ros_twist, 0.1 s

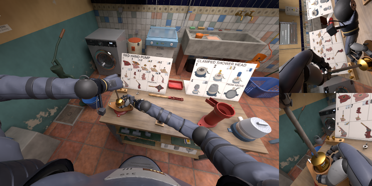R 500 174 73, -12 81 -57, 99 15 0, 37, tips 16 12 124, 16 81 125, 6 45 62, -10 43 56, -22 42 51. L 496 177 255, 63 32 -71, -46 89 0, 3, tips 15 -35 125, 24 -54 126, 6 -54 126, -10 -40 66, -22 -39 60. Base. Head 5 50. Camera 127 6 648, 64 5 -76, 8 -100 0

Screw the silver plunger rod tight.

right_twist: {linear: {x: 0.000, y: 0.000, z: 0.000}, angular: {x: 0.00, y: 0.00, z: 0.00}}
right_gripper: {position: 0.022}
right_thumb: {thumb_x: 0.000, thumb_y: 0.000, thumb_z: 0.000}
right_index: {index_x: 0.000, index_y: 0.000, index_z: 0.000}
right_middle: {middle_x: 0.000, middle_y: 0.000, middle_z: 0.000}
right_ring: {ring_x: 0.000, ring_y: 0.000, ring_z: 0.000}
right_little: {little_x: 0.000, little_y: 0.000, little_z: 0.000}
left_twist: {linear: {x: 0.000, y: 0.000, z: 0.000}, angular: {x: 0.00, y: 0.00, z: 0.00}}
left_gripper: {position: 0.000}
left_thumb: {thumb_x: 0.021, thumb_y: -0.119, thumb_z: -0.085}
left_index: {index_x: -0.016, index_y: 0.062, index_z: -0.033}
left_middle: {middle_x: 0.001, middle_y: 0.058, middle_z: -0.040}
left_ring: {ring_x: 0.000, ring_y: 0.000, ring_z: -0.010}
left_little: {little_x: 0.000, little_y: 0.000, little_z: 0.000}
cmd_vel: {linear: {x: 0.000, y: 0.000}, angular: {z: 0.00}}
head: {pan: 0.00, tilt: 0.00}
